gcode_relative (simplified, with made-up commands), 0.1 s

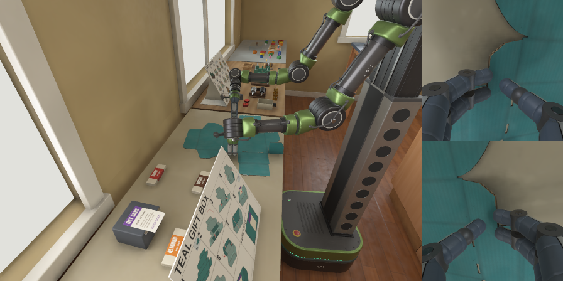R 562 -171 902, 0 26 -97, 0 -97 -26, 9, tips 0 -17 145, 12 9 145, -12 9 145. L 563 159 902, 0 -26 -97, 0 -97 26, 8, tips 0 16 145, 12 -9 145, -12 -9 145. Base. Camera 558 1026 1554, 10 -82 -57, -99 -10 -3

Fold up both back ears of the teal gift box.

T1 G91 G1 X0.3 Y-0.1 Z-7.4 A-2.6 B0.2 C0.0 S15.2
T1 M100 (index) 0.0 1.2 -0.2
T1 M100 (middle) 0.0 1.2 -0.2
T2 G91 G1 X-0.2 Y0.1 Z-7.5 A2.5 B-0.3 C0.0 S14.4
T2 M100 (index) 0.0 -1.2 0.8
